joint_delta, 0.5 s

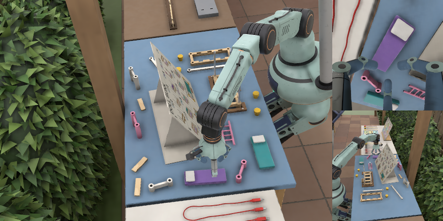R joints -52 55 44 -9 73 148, 400 537 63, 0 0 -100, -6 -100 0, 44, tips 0 -30 133, 26 15 132, -26 15 133. Torso joints 150. Base. Camera 520 1328 1164, 1 -70 -71, -99 8 -10

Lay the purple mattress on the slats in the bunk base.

R502504497500498498523t500490510i516509514m484509514 B500500500
